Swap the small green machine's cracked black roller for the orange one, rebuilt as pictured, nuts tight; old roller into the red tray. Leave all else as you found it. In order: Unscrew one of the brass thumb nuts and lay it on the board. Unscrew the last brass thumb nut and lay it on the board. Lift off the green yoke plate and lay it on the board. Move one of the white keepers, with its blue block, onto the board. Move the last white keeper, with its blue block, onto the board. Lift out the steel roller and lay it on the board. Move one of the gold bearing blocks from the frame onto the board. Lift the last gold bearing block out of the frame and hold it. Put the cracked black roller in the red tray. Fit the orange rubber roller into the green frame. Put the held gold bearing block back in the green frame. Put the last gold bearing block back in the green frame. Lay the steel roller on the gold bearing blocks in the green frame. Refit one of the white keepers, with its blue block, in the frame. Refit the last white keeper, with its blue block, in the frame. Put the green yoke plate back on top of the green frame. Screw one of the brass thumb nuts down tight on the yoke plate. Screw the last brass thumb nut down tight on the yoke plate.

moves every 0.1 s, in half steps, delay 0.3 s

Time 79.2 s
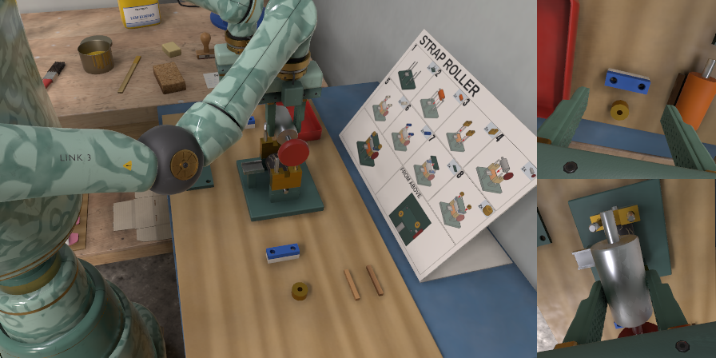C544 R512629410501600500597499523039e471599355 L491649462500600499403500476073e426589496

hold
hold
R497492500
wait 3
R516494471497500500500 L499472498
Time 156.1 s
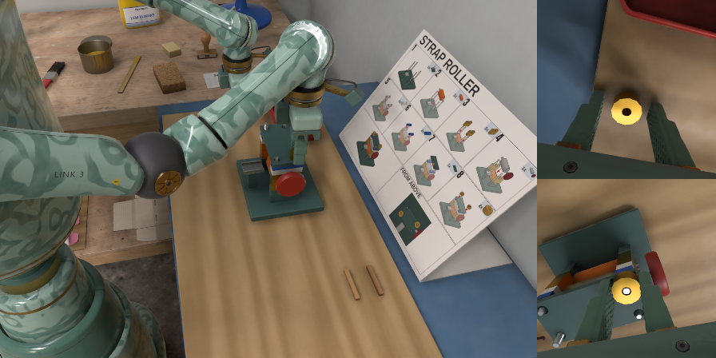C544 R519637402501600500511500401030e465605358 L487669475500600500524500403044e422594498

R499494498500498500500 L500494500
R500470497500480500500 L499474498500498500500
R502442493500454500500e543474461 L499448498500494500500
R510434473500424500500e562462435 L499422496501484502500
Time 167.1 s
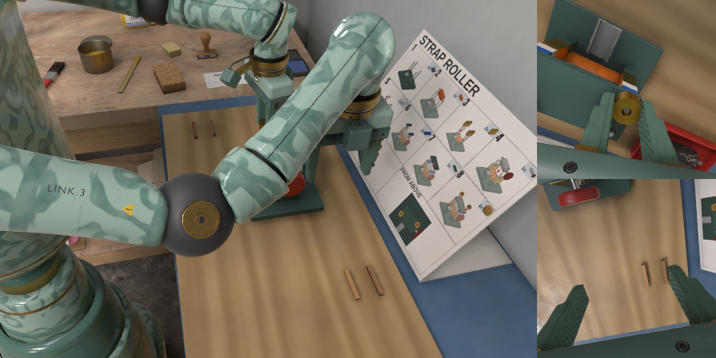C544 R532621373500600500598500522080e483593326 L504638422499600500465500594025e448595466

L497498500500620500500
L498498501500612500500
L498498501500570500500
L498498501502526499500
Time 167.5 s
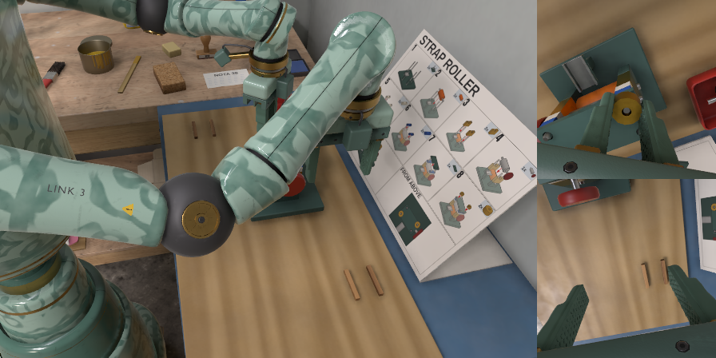C544 R532621373500600500597500522080e483593326 L504638422499600500552500586025e447599464

hold
hold
L498498501502500499514
L498498501500500500513
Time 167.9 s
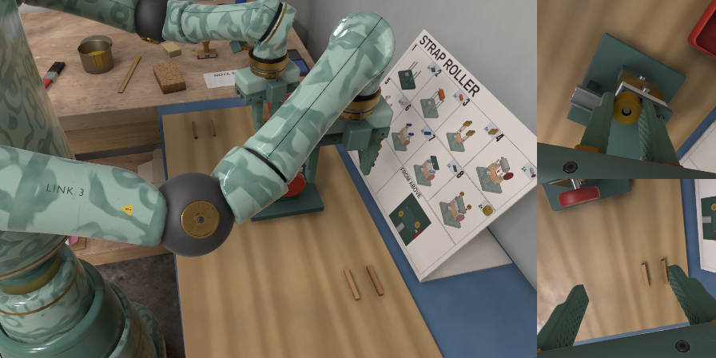C544 R532621373500600500597500522080e483593326 L504638422499600500588501547025e447602462

hold
hold
L499500498502492499500
L499500498502450499500
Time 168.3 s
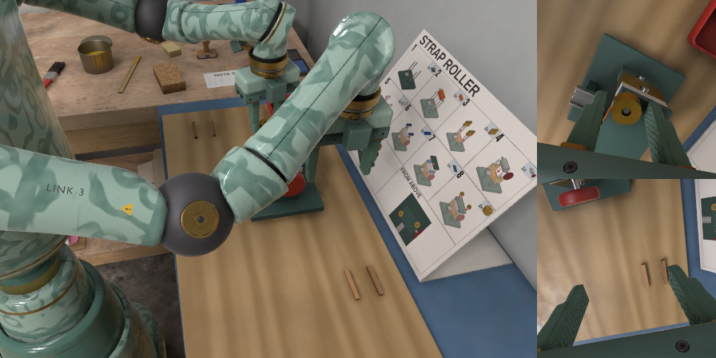C544 R532621373500600500597500522080e483593326 L504638422499600500588501547038e447602462

L498498501500404500500e504486509
L498498501500384500500
L499498498500380500500
L499500498500378500500
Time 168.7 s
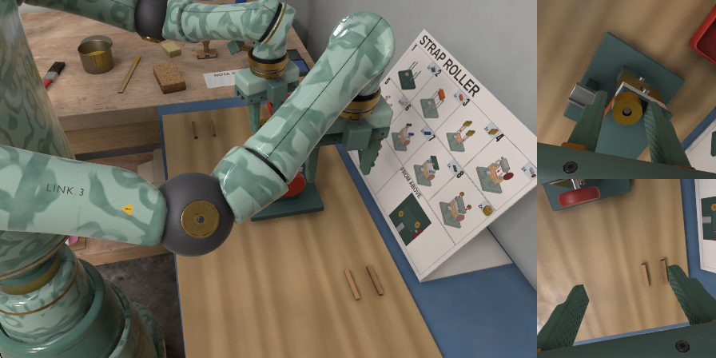C544 R532621373500600500597500522080e483593326 L504638422500600501580500559038e447601462

L498498501499378498500
L498498501499380498500e503484510
L499498498500380500500
L499498498500380500500
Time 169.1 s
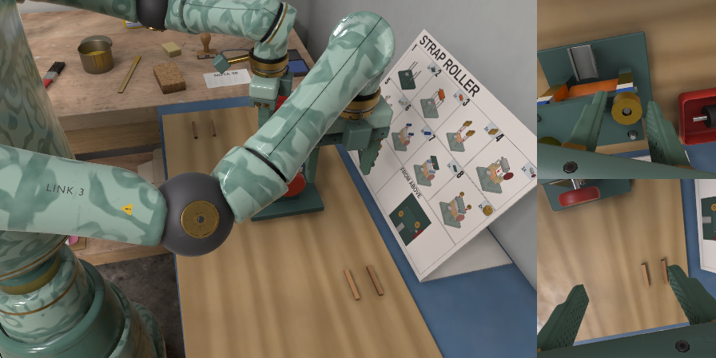C544 R532621373500600500597500522080e483593326 L504638422499600501505499600038e448596465

L500500500500380500500
L500500500500380500500
L497498500500380500500
L497498500499380498500e501484509
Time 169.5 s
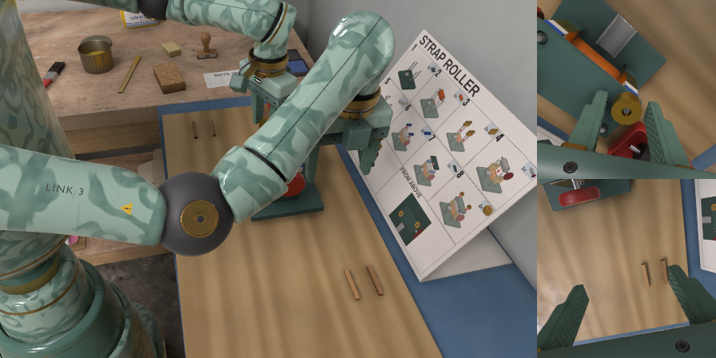C544 R532621373500600500597500522080e483593326 L504638422499600500425499567038e449592467

L500498500499378498500
L500498500500378500500
L500498500500380500500
L497500500500380500500
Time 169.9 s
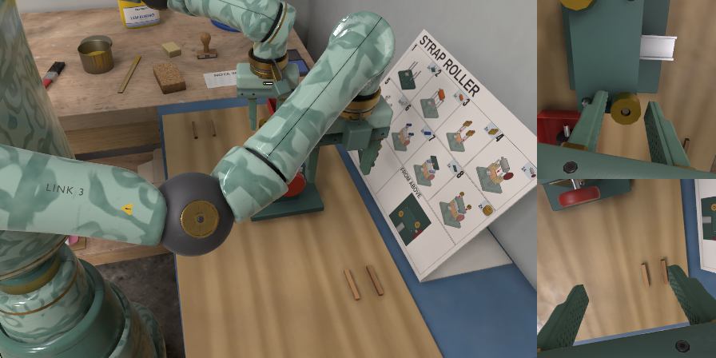C544 R532621373500600500597500522080e483593326 L504638422500600500401500484038e449587469

L497498500499380498500
L500498500499380498500
L500498500498380501500
L499498498498378501500e503482500
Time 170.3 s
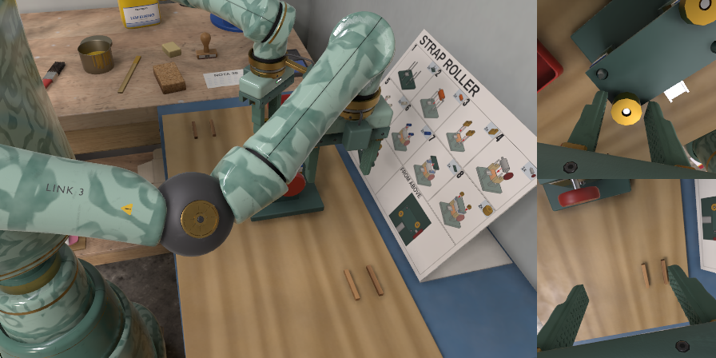C544 R532621373500600500597500522080e483593326 L504638422500600500452500412038e450582471

L499498498499388498478
L498498501499428498500
L498498501500474500500
hold
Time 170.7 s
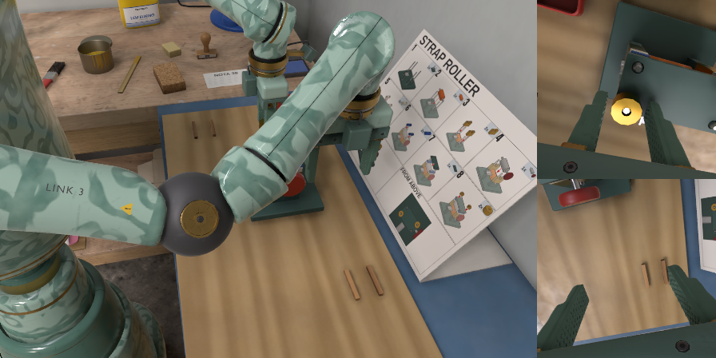C544 R532621373500600500597500522080e483593326 L504638422500600500538500408038e451578471

L500500500500510500500
L500500500500550500500
L499500498500594500500
L497500500500616500500
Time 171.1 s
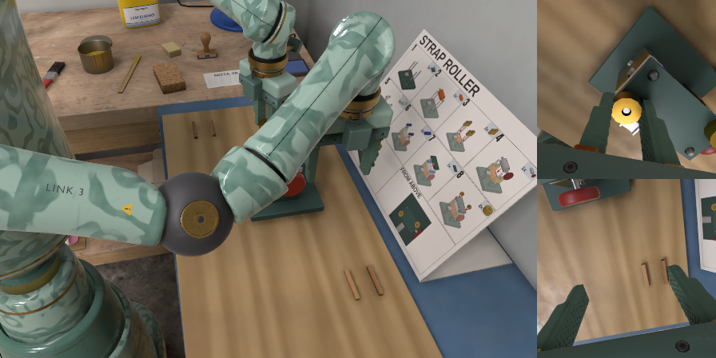C544 R532621373500600500597500522080e483593326 L504638422500600500565500424026e451576471

L497500500500620500500
L497500500500622500500
L497500500501622502500
L497500500501620502500
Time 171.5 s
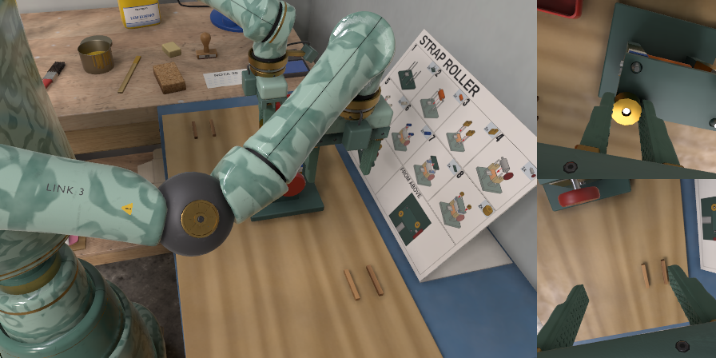C544 R532621373500600500597500522080e483593326 L504638422500600500513500401025e451579471

L497500500501620502500
L497500500500622500500e497528492
L497500500500622500500
L498500501500620500500
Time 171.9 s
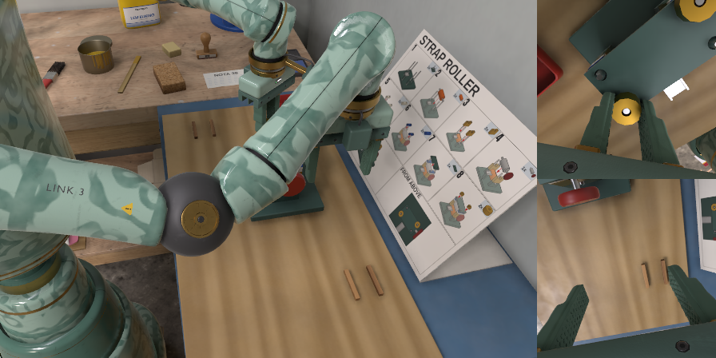C544 R532621373500600500597500522080e483593326 L504638422500600499431499428025e450584470

L498500501500620500500
L498500501500620500500
L498500501500620500500e496524488
L498500501500622500500
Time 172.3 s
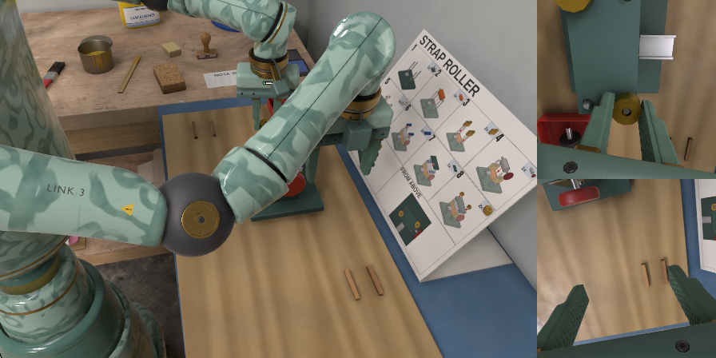C544 R532621373500600500597500522080e483593326 L504638422499600499400499509025e449589469

L498500501500622500500
L498500501502620499500
L500500500502620499500e497524485
L500500500500622500500
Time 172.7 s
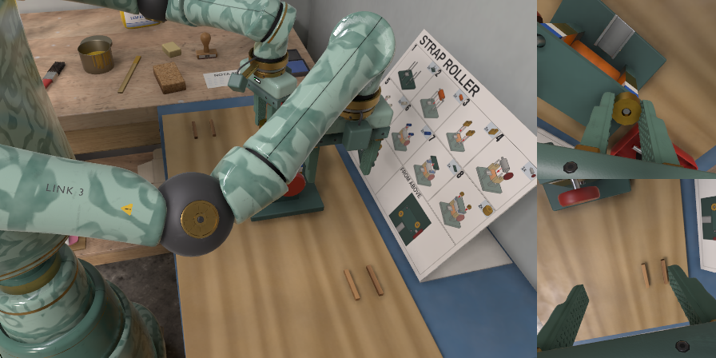C544 R532621373500600500597500522080e483593326 L504638422499600500445500584025e448594467

L500500500500620500500
L500500500502620499500
L500500500502612499500e495522484
L500500500502572499500
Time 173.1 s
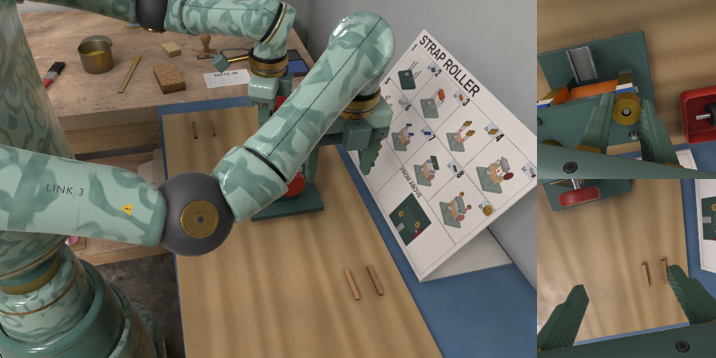C544 R532621373500600500597500522080e483593326 L504638422499600500531500595025e448598464

hold
L499500498502504499500
hold
L500500500502500499515
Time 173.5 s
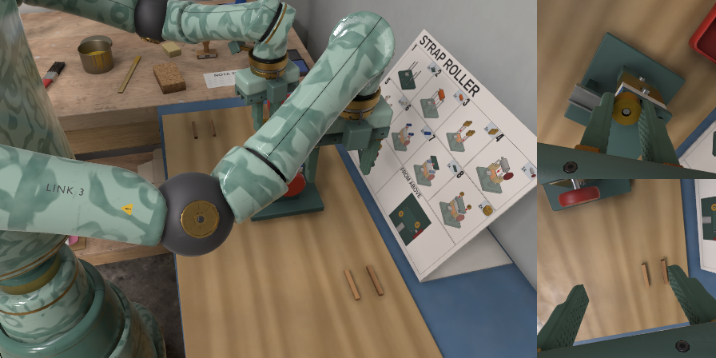C544 R532621373500600500597500522080e483593326 L504638422499600500587501549025e447602462

L500500500500500500513
hold
L497498500
L497498500502492499500
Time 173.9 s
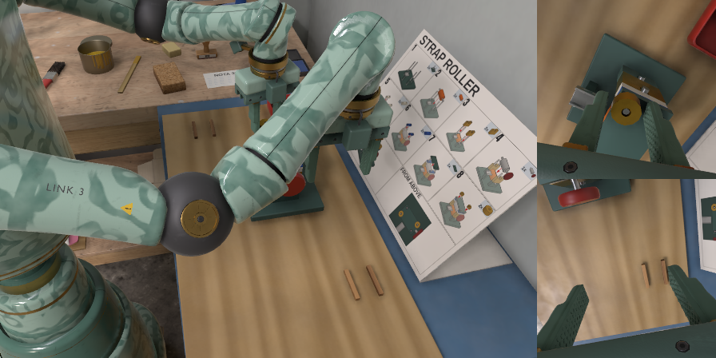C544 R532621373500600500597500522080e483593326 L504639422499600500588500547040e447602462

L498498501502450499500
L500498500500406500500
L500500500500384500500e505482511
L499498498500380500500
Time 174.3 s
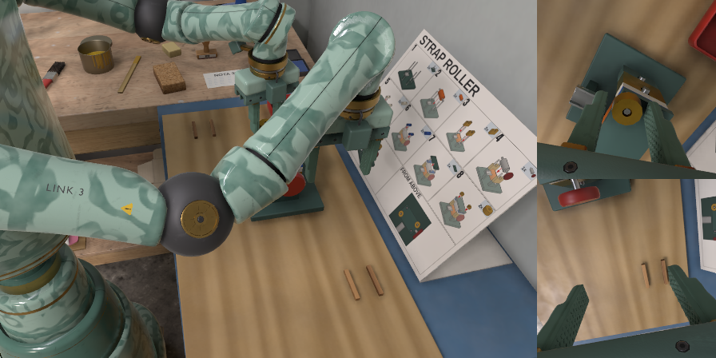C544 R532621373500600500597500522080e483593326 L504639422500600500585500553038e447602462

L497498500500378500500
L498498501499378498500
L500500500499380498500e503484510
L499498498500380500500
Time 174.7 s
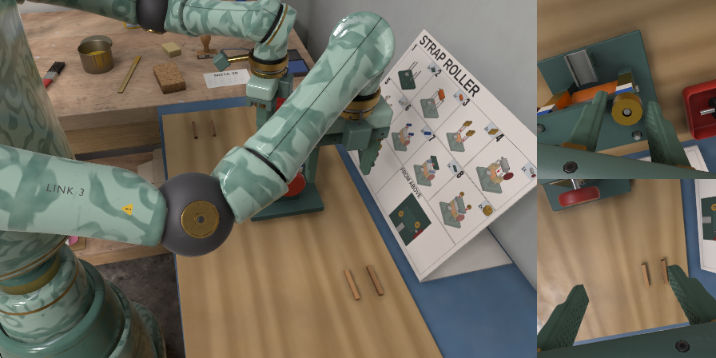C544 R532621373500600500597500522080e483593326 L504638422499600501517500599038e448598464

L499498498500380500500
L498498501500378500500
L498498501500378500500
L499498498500380500500e502484506
